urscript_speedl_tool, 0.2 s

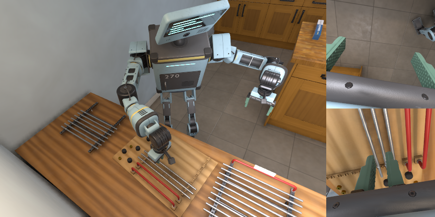R -80 814 453, -10 99 9, -65 0 -76, 18. L 472 774 720, 0 100 0, -80 -1 61, 110. Base. Camera 1754, -5 71 70, 100 8 0

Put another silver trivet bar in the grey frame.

speedl(in_tool([0.055, -0.049, 0.112, -0.01, 0.23, 0.00]), a=5) # right
rq_move(213) # right
speedl(in_tool([0.000, 0.000, 0.000, 0.00, 0.00, 0.00]), a=5) # left
rq_move(0) # left
set_base([0.000, 0.000, 0.00])
